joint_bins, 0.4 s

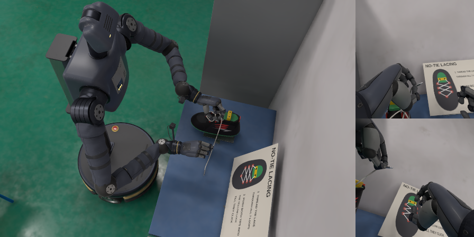R joints 20 39 -59 108 -68 -54 114, 570 -132 172, 87 18 -46, 49 -13 86, 4, tips 17 33 106, 18 61 108, 6 43 74, -10 40 66, -22 40 59. L joints 36 27 -61 113 -24 -55 100, 580 -7 238, 60 -53 -60, -78 -23 -58, 0, tips 18 -38 105, 19 -53 108, 7 -45 62, -10 -42 56, -22 -42 51. Torso joints 758. Base. Camera 519 -818 1637, -8 48 -87, 97 23 4

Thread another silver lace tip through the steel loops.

130 124 126 123 126 130 126 11 128 128 128 128 128 128 128 128 128 128 128 128 128 128 128 132 150 143 148 134 132 140 0 128 128 128 128 128 128 128 128 128 128 128 128 128 128 128 127 128 128 128
